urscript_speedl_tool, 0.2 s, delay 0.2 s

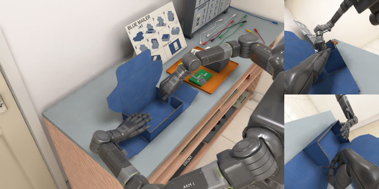R 121 907 920, -26 94 22, -66 0 -75, 0, tips 18 36 106, 20 53 108, 7 45 63, -10 42 56, -22 42 51. L -12 940 702, 40 87 29, -57 48 -66, 28, tips 52 -105 74, 27 -143 97, 4 -154 102, -18 -145 97, -42 -123 84. Base. Camera 952, 0 69 72, 100 0 0

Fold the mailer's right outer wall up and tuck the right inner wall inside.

speedl(in_tool([-0.049, -0.022, -0.157, 0.03, 0.04, -0.01]), a=5) # right
rq_move(234) # right
set_thumb([0.000, -0.012, -0.001]) # right
set_index([-0.005, 0.038, -0.001]) # right
set_middle([0.000, -0.005, 0.030]) # right
set_ring([0.001, -0.006, 0.021]) # right
set_little([-0.002, -0.005, 0.016]) # right
speedl(in_tool([0.000, 0.000, 0.000, 0.00, 0.00, 0.00]), a=5) # left
rq_move(169) # left
set_thumb([0.010, 0.003, 0.000]) # left
set_index([0.000, 0.000, 0.000]) # left
set_middle([0.000, 0.000, 0.000]) # left
set_ring([0.000, 0.000, 0.000]) # left
set_little([0.000, 0.000, 0.000]) # left
set_base([0.000, 0.000, 0.00])
